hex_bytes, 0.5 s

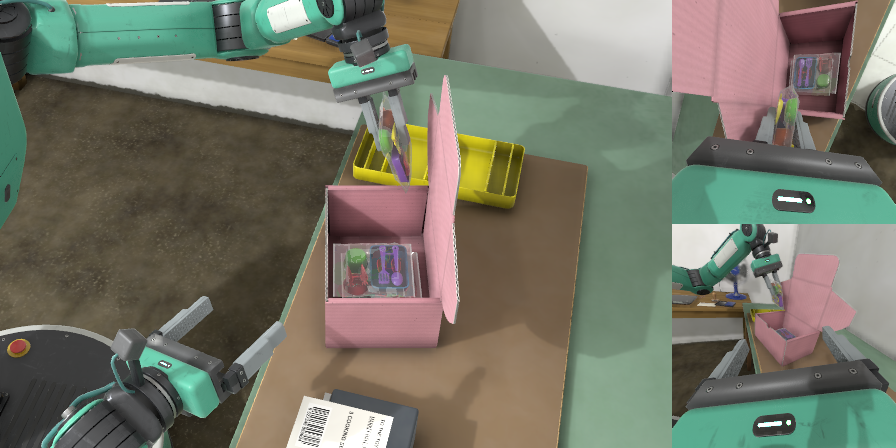R -109 807 591, 59 7 80, 77 -32 -55, 110. L 84 811 913, 30 85 -43, -93 36 7, 24. Base. Camera 1022, 0 74 68, 100 -1 0

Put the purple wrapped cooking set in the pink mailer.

7FD8037FA800800800000CCA7CFA969007B2795D50800800800
